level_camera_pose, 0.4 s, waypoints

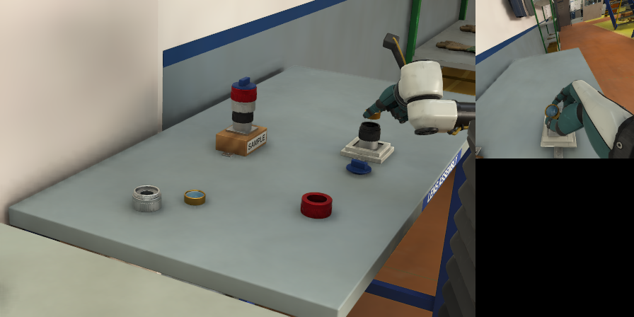R 316 477 1534, -55 67 51, 68 0 73, 16, tips 15 25 124, 15 68 125, 6 45 63, -10 43 55, -22 42 51. Base. Camera 575, 2 36 93, 100 -4 0
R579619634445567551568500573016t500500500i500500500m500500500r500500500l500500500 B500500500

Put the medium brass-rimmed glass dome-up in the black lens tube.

R579620633446567551568500573001t501514496i502487496
